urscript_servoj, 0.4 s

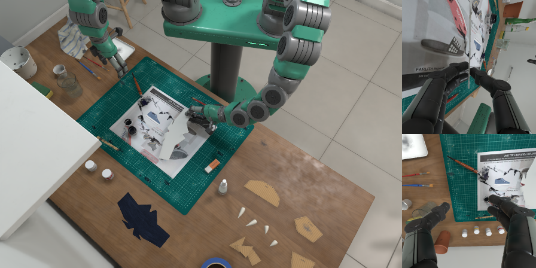R joints 10 4 12 27 -26 21 -66, 484 -365 215, 0 0 -100, 45 89 0, 71, tips 0 -45 146, 12 44 147, -12 43 146. L joints -9 17 10 26 56 19 31, 543 -79 59, -12 -85 -52, -6 -52 85, 0, tips 0 9 146, 12 -8 148, -12 -7 147. Camera 1071 79 1039, -42 -9 -90, -18 98 -1
servoj([0.1810, 0.0704, 0.2057, 0.4655, -0.4594, 0.3637, -1.1484]) # right
rq_move(112) # right
set_thumb([0.000, -0.045, 0.146]) # right
set_index([0.012, 0.044, 0.147]) # right
set_middle([-0.012, 0.043, 0.146]) # right
servoj([-0.1510, 0.2904, 0.1752, 0.4614, 0.9738, 0.3292, 0.5427]) # left
rq_move(255) # left
set_thumb([0.000, 0.009, 0.146]) # left
set_index([0.012, -0.008, 0.148]) # left
set_middle([-0.012, -0.007, 0.147]) # left

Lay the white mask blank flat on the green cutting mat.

rq_move(111) # right
set_index([0.012, 0.043, 0.147]) # right
servoj([-0.1855, 0.3016, 0.1953, 0.4612, 0.9866, 0.3131, 0.5108]) # left
set_thumb([0.000, -0.003, 0.141]) # left
set_index([0.012, 0.002, 0.143]) # left
set_middle([-0.012, 0.002, 0.143]) # left
